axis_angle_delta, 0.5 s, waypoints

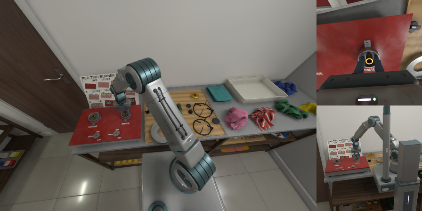R 474 349 105, -14 0 -99, 0 -100 0, 26. Base. Camera -1 144 759, 63 -6 -78, -9 -100 0

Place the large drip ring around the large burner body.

position: -0.7 -2.0 3.6; rotation: 0.26 0.97 -0.02 0.5; gripper: 1.8
base: 0.0 0.0 0.0
